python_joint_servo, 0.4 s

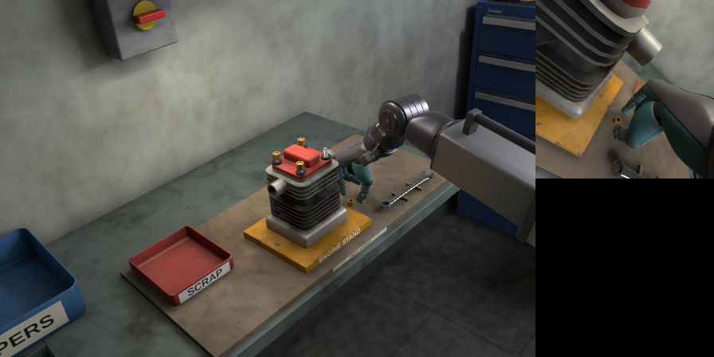R joints -5 100 153 6 -64 -10, 775 97 42, 0 -1 -100, 97 24 -1, 12, tips 15 26 121, 15 69 123, 6 36 86, -8 31 78, -18 32 70. Torso joints 494. Base. Camera 30 644 658, 77 -37 -52, -49 -86 -11
arm.servo_j([-0.089, 1.743, 0.153, 0.100, -1.110, -0.170])
arm.gripper.move(0.012)
arm.move_thumb(0.015, 0.026, 0.121)
arm.move_index(0.015, 0.069, 0.123)
arm.move_middle(0.006, 0.036, 0.086)
arm.move_ring(-0.008, 0.031, 0.078)
arm.move_little(-0.018, 0.032, 0.070)
torso.move(0.494)
base.move(0.000, 0.000, 0.000)

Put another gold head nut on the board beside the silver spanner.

arm.servo_j([-0.094, 1.874, 0.173, 0.123, -1.243, -0.205])
arm.move_thumb(0.015, 0.026, 0.122)
arm.move_middle(0.006, 0.036, 0.087)
